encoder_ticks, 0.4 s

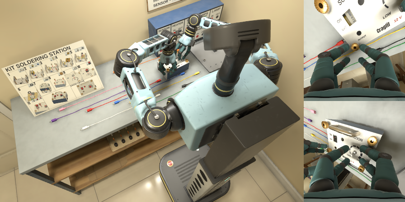R joints 73 39 -76 73 106 -81 103, 529 -139 93, -14 48 -87, 25 -83 -50, 23, tips 19 -19 131, 19 20 131, -19 20 131, -19 -19 131. L joints 98 5 -110 76 -74 78 -53, 461 -21 90, -7 4 -100, -50 -86 0, 22, tips 19 19 131, 19 -19 131, -19 -18 131, -19 18 131. Torso joints 668. Base. Camera -211 353 963, 51 -20 -84, -43 -90 -5
2877,2492,1183,2882,3251,1124,3224,23,19,-19,131,19,20,131,-19,20,131,-19,-19,131,3168,2102,800,2917,1210,2930,1448,22,19,19,131,19,-19,131,-19,-18,131,-19,18,131,668,0,0,2048

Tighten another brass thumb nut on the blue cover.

2865,2485,1179,2865,3249,1132,3208,48,19,-19,131,19,46,133,-19,47,134,-19,-19,131,3200,2084,755,2908,1279,2850,2148,22,19,19,131,19,-19,131,-19,-18,131,-19,18,131,667,0,0,2048
